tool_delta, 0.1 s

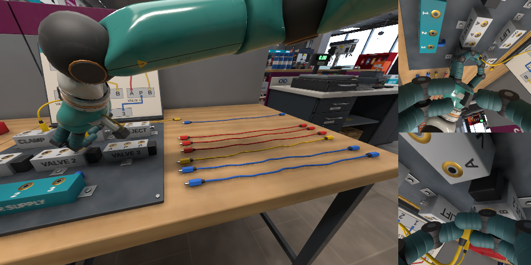R -267 147 285, -56 71 43, -31 30 -90, 0, tips 0 -10 130, 12 -1 128, -12 12 131. L -346 27 147, 50 66 56, -51 -30 81, 20, tips 0 19 129, 12 -17 130, -12 -18 131. Base. Head -26 26. Camera 1061, 0 43 90, 100 0 0

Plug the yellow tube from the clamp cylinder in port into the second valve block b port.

R501502505500500500500t500509495i500497498m500485491 L500500500500500500501t500500500i500500500m500500500 B500500500 E501500
